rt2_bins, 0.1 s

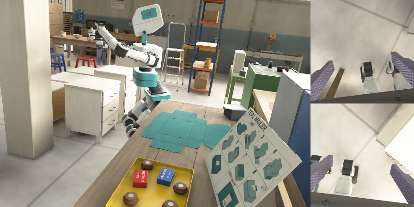R 385 -214 145, 0 0 -100, 0 -100 0, 128. L 453 138 212, 0 0 -100, 0 -100 0, 128. Base. Camera 582 2167 579, -28 -91 -32, -96 26 9

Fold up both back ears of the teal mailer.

0 128 128 128 128 128 128 0 127 128 128 128 128 128 0 153 129 139
